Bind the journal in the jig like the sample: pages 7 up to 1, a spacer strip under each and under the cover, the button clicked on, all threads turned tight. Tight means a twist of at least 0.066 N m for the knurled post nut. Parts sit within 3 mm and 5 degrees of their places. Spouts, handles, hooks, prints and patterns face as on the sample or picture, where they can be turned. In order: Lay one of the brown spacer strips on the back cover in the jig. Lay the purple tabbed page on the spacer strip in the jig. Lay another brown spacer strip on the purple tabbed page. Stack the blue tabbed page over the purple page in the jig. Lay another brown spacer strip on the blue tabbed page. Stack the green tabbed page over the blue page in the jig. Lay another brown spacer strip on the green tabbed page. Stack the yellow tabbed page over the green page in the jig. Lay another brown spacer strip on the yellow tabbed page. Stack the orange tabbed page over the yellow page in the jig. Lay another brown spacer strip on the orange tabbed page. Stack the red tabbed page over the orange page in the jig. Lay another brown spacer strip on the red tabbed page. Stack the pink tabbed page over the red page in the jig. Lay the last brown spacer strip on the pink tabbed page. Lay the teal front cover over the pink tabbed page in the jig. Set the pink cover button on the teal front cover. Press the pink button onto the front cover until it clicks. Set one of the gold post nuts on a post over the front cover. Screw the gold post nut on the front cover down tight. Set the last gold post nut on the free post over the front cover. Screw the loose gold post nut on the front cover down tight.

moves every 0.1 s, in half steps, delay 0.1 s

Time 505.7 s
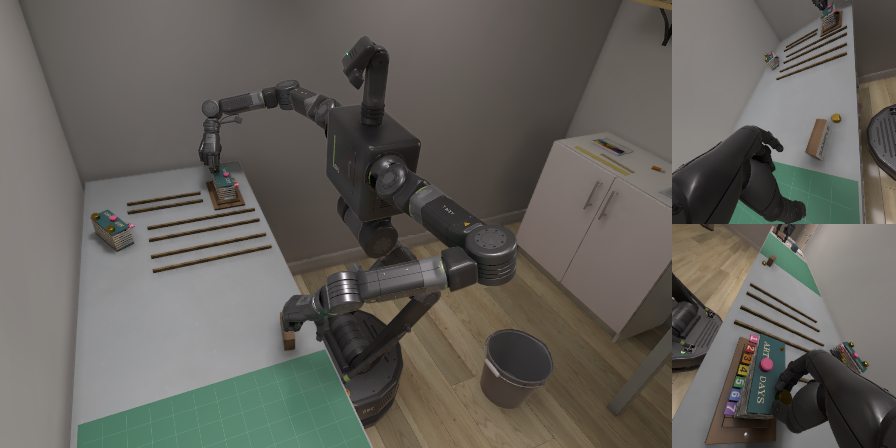C536 R396716629501600500502500400014t516532623i523557623m506565625r491541563l479539556e464651663 L493704425500600500589500454052t515499624i515407625m506456574r491460566l479461560e586632418

Rt500516494i500497499l500500498
Rt500516495r500500497l500500498
Rt501517494m500486494l500501498
Rt500513496m500489496
Rt500505499i500499500m500496499r500500501l500500501
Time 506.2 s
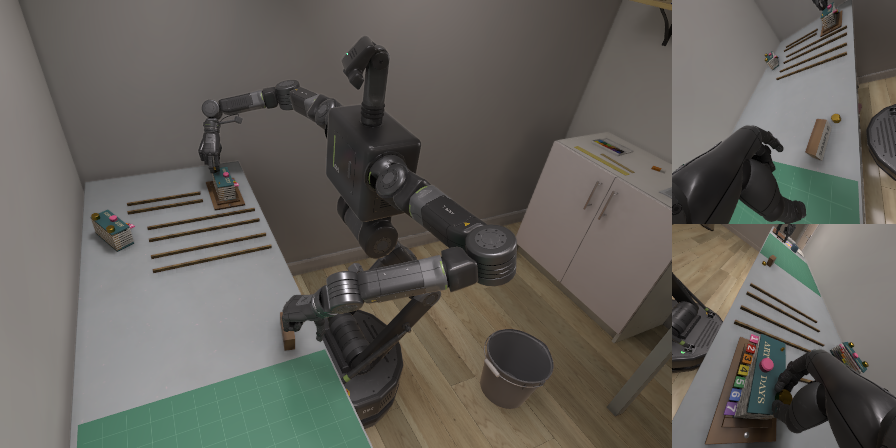C536 R396716629501600500502500400013t516532623i523556623m506565625r490540559l479540553e464651663 L493704425500600500589500454052t515499624i515407625m506456574r491460566l479461560e586632418

Rt500499500i500501500m500501500
Rt500499500i500502500m500501500
Rt500499500i500503500m500502500
Rt500498500i500503501m500502500
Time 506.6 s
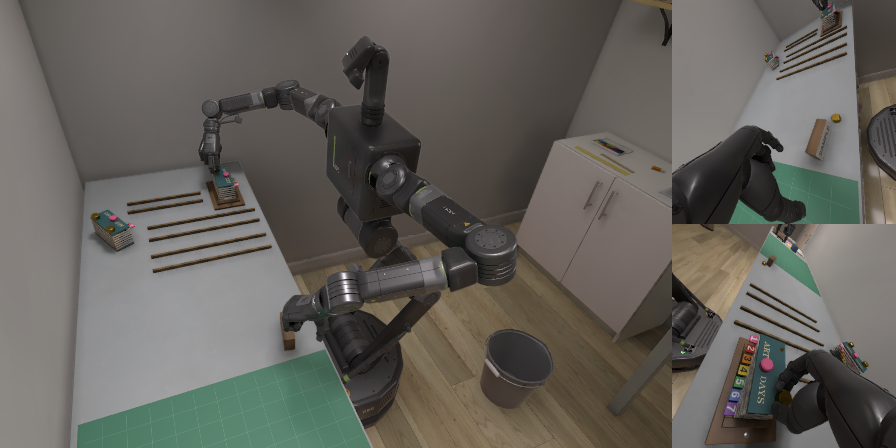C536 R396716629501600500502500400018t516530624i523558623m506567626r490540560l479539554e464651663 L493704425500600500589500454052t515499624i515407625m506456574r491460566l479461560e586632418

Rt500496500i500504501m500504500
Rt500496499i500503500m499504500
Rt500498500
Rm500501500
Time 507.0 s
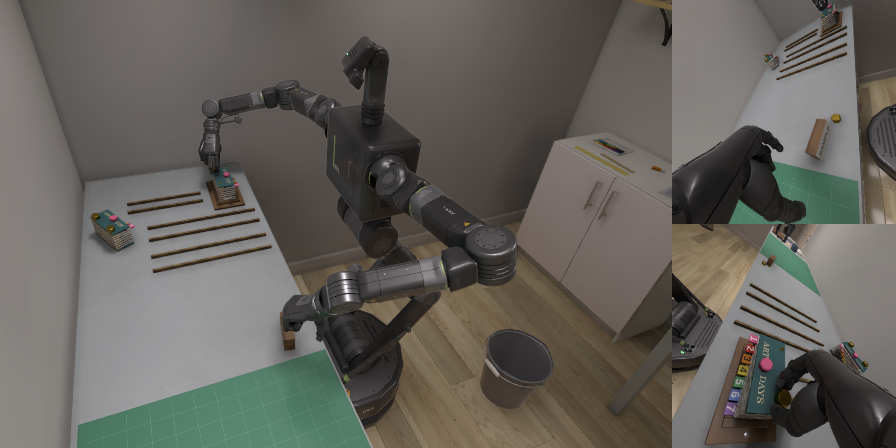C536 R396716629501600500502500400026t516526624i523562624m505571626r490540560l479539554e464651663 L493704425500600500589500454052t515499624i515407625m506456574r491460566l479461560e586632418

Rt500501500
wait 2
R498490499
R498480499
R499458497t500499501i500503501r500500502l500500502
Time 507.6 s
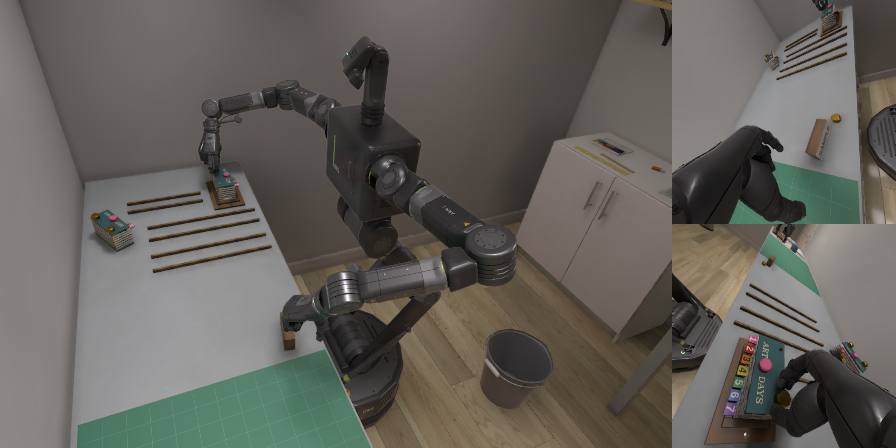C536 R395715629501600500502500400025t516527623i523562624m506571626r490540560l479539554e464651663 L493704425500600500589500454052t515499624i515407625m506456574r491460566l479461560e586632418

R500442496t500498501i500505501m500499500
R502444481500508500500i500505502r500500502
R502462463500516500500t500498500i500504501m501499500r500500502l500500502
R503482433500530500500r500500502
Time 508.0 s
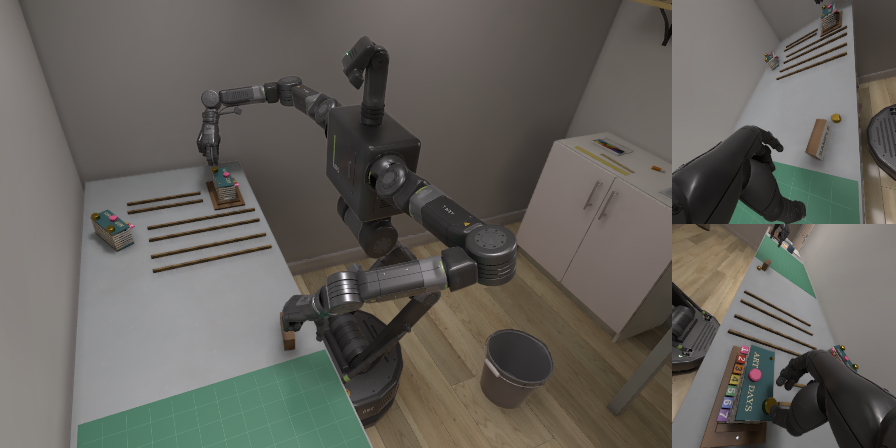C536 R396705625500600501497501400029t515525624i523568625m506570626r490540563l478539557e467647665 L493704425500600500589500454052t515499624i515407625m506456574r491460566l479461560e586632418

R505494410500542500500r500500502
R508500386500552500500i500501500r500500502l501500502
R509500374500558500500
R510500372500558500500
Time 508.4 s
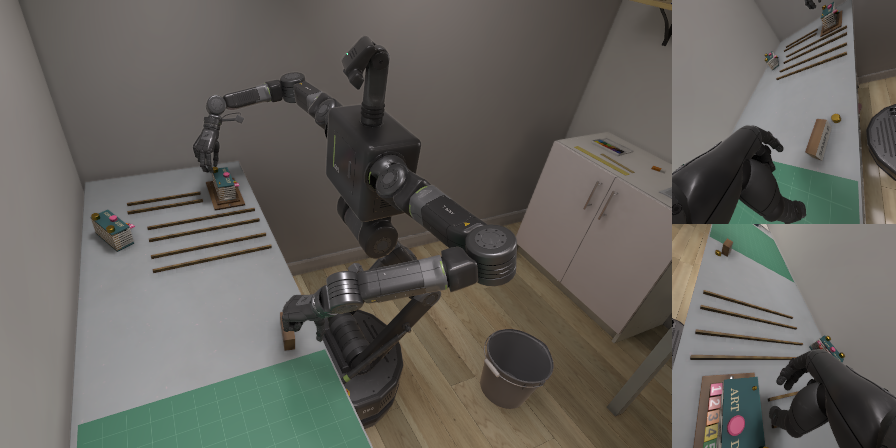C536 R397704604501600501464501407031t515524624i523569625m507569626r490540565l479539559e468645666 L493704425500600500589500454052t515499624i515407625m506456574r491460566l479461560e586632418

R509500378500556500500
R508500382500556500500e460536472
R506500381500556500500
R505498378499556502500
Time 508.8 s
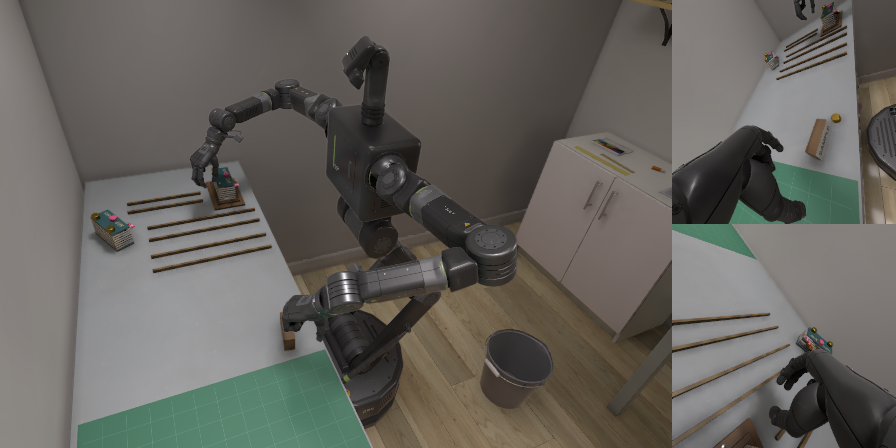C536 R399704580501600501431502427031t515524624i523570625m507569626r490540566l479539559e460652660 L493704425500600500589500454052t515499624i515407625m506456574r491460566l479461560e586632418

R506500370499560502500
R507498364499566502500
R505498363499566502500
R507498359500566500500e417564330
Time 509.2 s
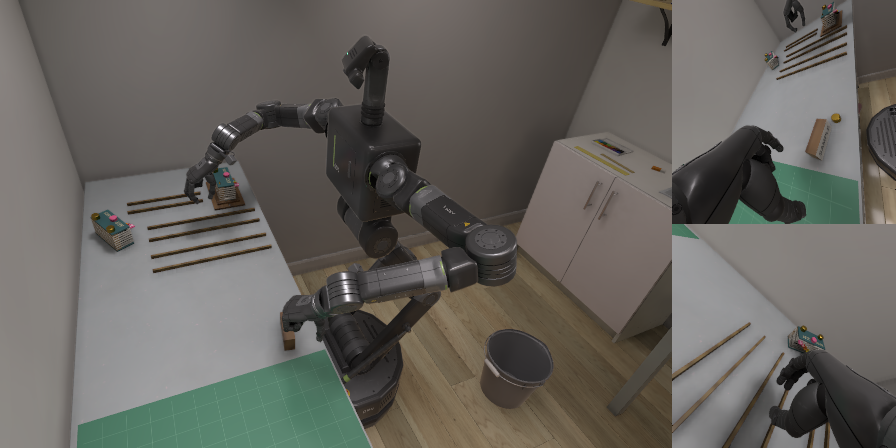C536 R401705553501600500407501463031t515524624i523570625m507569626r490540566l479539559e444669638 L493704425500600500589500454052t515499624i515407625m506456574r491460566l479461560e586632418

R509500360502566501500e430548312
R510500363502566501500e450532303
R511500361502566501500
R510498363502564501500
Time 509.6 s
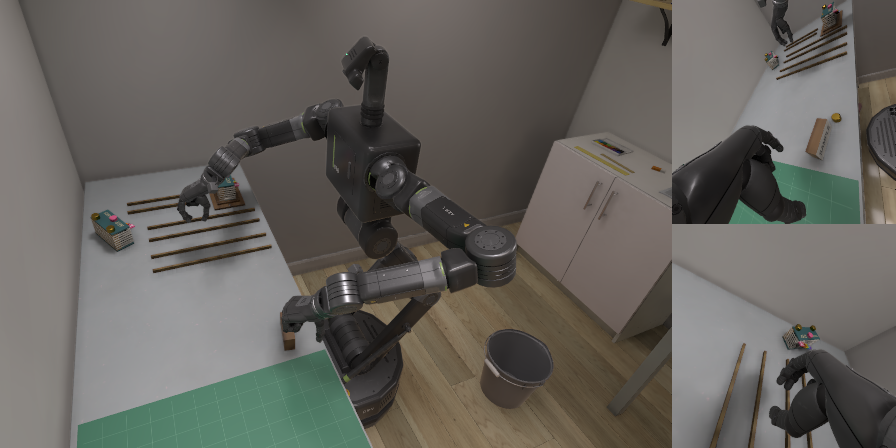C536 R402705524501600500400501508031t515524624i523570625m507569626r490540566l479539559e433676599 L493704425500600500589500454052t515499624i515407625m506456574r491460566l479461560e586632418

R512500364500562500500e510482307
R512500368500560500500e516448322
R510498385499554502500e522430342
R507498410499544502500e530434377
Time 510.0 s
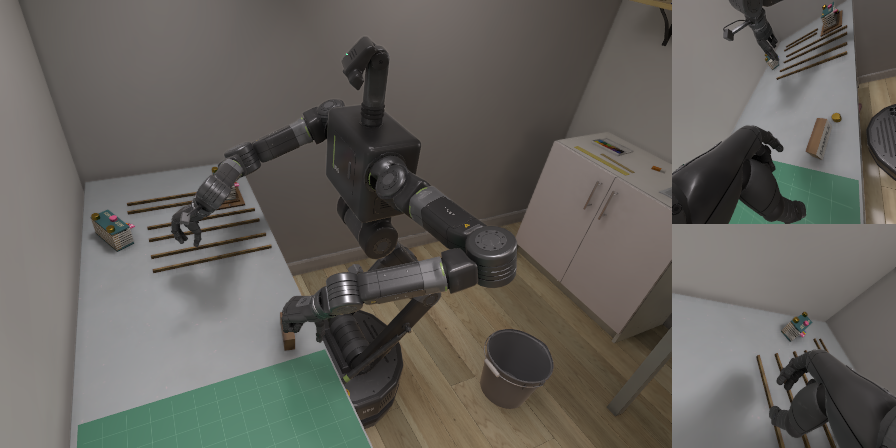C536 R404705498501600501412500548031t515524624i523570625m507569626r490540566l479539559e436668563 L493704424500600500589500454052t515499624i515407625m506456574r491460566l479461560e586632418

R506498441499530502500e526448413
R502498468500518500500e519464447
R502498487e510482474
hold
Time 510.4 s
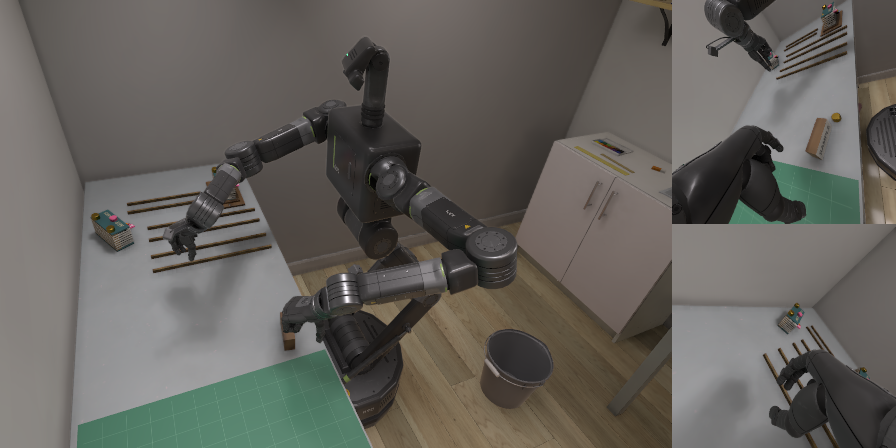C536 R405705489501600501421500561031t515524624i523570625m507569626r490540566l479539559e440660551 L493704425500600500589500454052t515499624i515407625m506456574r491460566l479461560e586632418

hold
hold
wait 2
R500498504
hold
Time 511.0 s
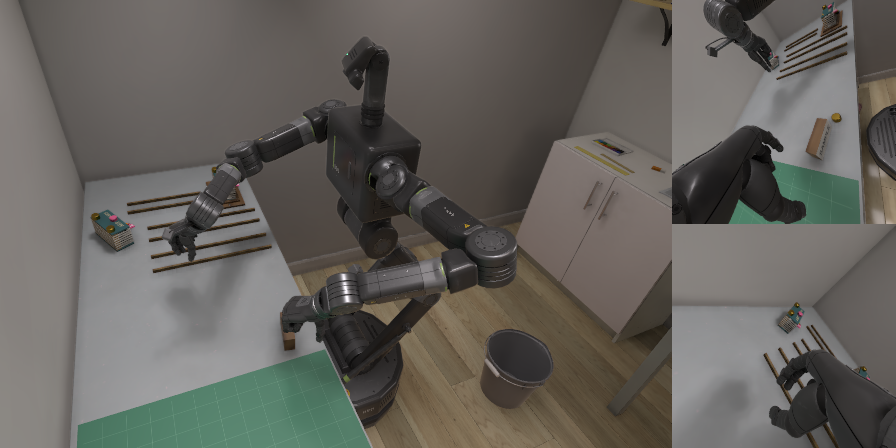C536 R405705488501600501420500560031t515524624i523570625m507569626r490540566l479539559e440660551 L493704425500600500589500454052t515499624i515407625m506456574r491460566l479461560e586632418

hold
hold
B499500502
B494499510
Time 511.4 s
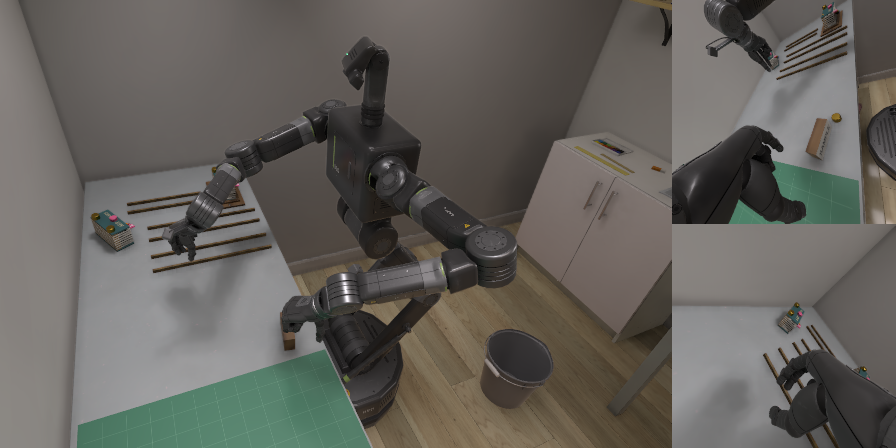C536 R405705489501600501420500560031t515524624i523570625m507569626r490540566l479539559e440660551 L493704425500600500589500454052t515499624i515407625m506456574r491460566l479461560e586632418

R501498503 B485497523
B475495538
B466493551
B459491563
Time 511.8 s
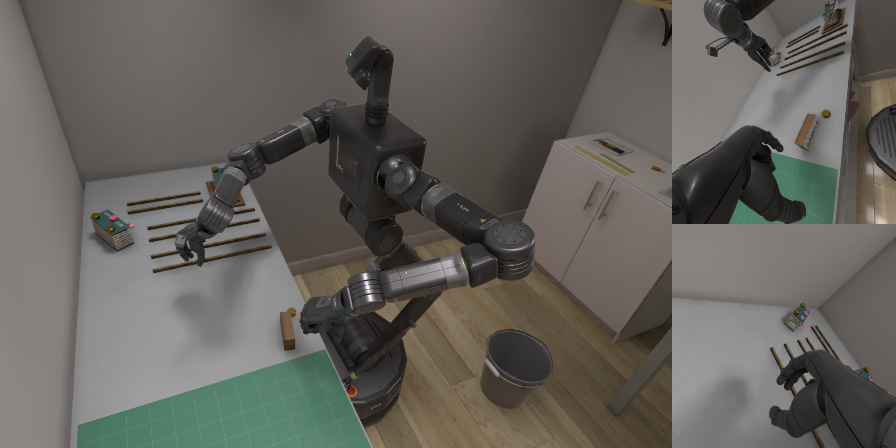C536 R418705481501600501415500552031t515524624i523570625m507569626r490540566l479539559e447660547 L512704426500600500593500464052t515499624i515407625m506456574r491460566l479461560e607631430

B455490571
B452489575
B452489576
B453489573
